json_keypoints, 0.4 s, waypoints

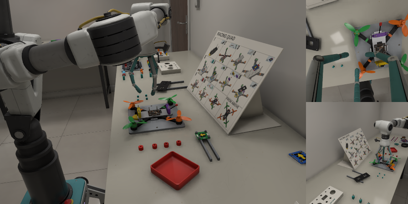R 519 7 79, -1 -2 -100, -64 -77 2, 58, tips 0 -36 199, 31 18 200, -31 18 199. Base. Camera 468 -859 428, 7 90 -42, 99 -11 -8
{"arm": {"points": [519.8, 8.5, 199.0, 544.0, 36.6, 78.3, 493.7, -23.5, 79.8], "thumb": [0.0, -35.6, 199.4], "index": [30.9, 18.0, 199.5], "middle": [-30.7, 17.9, 199.3]}, "base": [0.0, 0.0, 0.000]}

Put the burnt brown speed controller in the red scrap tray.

{"arm": {"points": [524.7, -78.3, 196.9, 527.6, -45.6, 75.0, 522.1, -123.7, 79.1], "thumb": [0.0, -36.0, 199.4], "index": [31.1, 18.2, 199.5], "middle": [-30.9, 18.1, 199.3]}, "base": [0.0, -0.4, 0.000]}
